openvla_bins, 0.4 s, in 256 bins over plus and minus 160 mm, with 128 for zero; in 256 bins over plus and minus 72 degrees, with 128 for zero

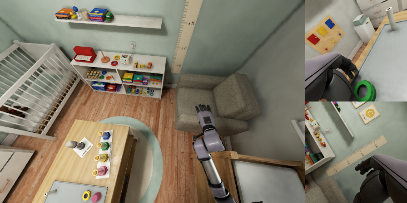R 315 92 677, 29 -3 96, -19 -98 3, 96, tips 15 -12 123, 26 105 124, 5 106 125, -16 106 122, -40 102 103. L -522 945 580, 0 48 88, 61 -69 38, 66, tips 15 -6 124, 24 -87 126, 5 -87 126, -11 -40 66, -27 -38 60. Base. Camera 1800, 0 -49 -87

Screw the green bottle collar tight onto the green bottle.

128 128 128 128 128 128 255 128 128 128 128 128 128 128 128 128 128 128 128 128 128 128 129 134 139 128 128 128 156 128 124 128 128 131 128 128 132 128 128 128 128 128 128 128 128 128 128
